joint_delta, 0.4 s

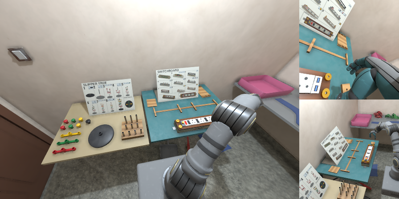R joints 51 31 -16 83 41 39 -55, 368 -455 163, 0 0 -100, 84 -55 0, 60, tips 12 3 104, 20 76 105, 6 76 105. Torso joints 518. Base. Head -10 44. Camera 20 144 695, 71 -12 -69, -17 -98 0

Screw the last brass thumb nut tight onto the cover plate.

R501499499499498505501501t500500500i500500500m500500500 B500500500
